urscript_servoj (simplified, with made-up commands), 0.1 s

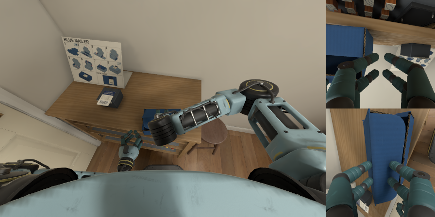R joints 75 16 -100 129 40 -101 -69, 348 5 951, 54 1 -84, -84 -1 -54, 31, tips 19 -23 131, 19 24 131, -19 22 130, -19 -23 131. L joints 14 54 -99 131 -65 -88 19, 304 152 877, 95 -2 -32, 0 100 -7, 9, tips 19 14 129, 19 -11 129, -19 -10 128, -19 11 129. Torso joints 740. Base. Head 0 58. Camera 119 1 1426, 53 0 -85, 0 -100 0
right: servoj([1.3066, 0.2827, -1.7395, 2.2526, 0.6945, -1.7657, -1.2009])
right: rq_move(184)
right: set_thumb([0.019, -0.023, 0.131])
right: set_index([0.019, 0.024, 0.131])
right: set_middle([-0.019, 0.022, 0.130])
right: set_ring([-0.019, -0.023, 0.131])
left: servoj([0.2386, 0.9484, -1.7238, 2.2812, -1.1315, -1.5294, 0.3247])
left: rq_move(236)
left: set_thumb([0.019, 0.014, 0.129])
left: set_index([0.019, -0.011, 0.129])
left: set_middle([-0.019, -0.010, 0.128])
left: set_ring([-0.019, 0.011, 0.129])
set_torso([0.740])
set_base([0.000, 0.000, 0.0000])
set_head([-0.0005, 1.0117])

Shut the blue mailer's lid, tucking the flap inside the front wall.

right: servoj([1.3057, 0.2813, -1.7461, 2.2513, 0.6853, -1.7631, -1.1977])
right: rq_move(218)
right: set_thumb([0.019, -0.017, 0.130])
right: set_index([0.019, 0.014, 0.129])
right: set_middle([-0.019, 0.014, 0.129])
right: set_ring([-0.019, -0.014, 0.129])
left: servoj([0.4098, 1.1880, -1.5823, 2.3805, -0.6395, -1.1924, 0.3201])
left: rq_move(249)
left: set_thumb([0.019, 0.011, 0.129])
left: set_index([0.019, -0.005, 0.127])
left: set_middle([-0.019, -0.004, 0.127])
left: set_ring([-0.019, 0.006, 0.128])
set_base([0.000, 0.000, 0.0005])
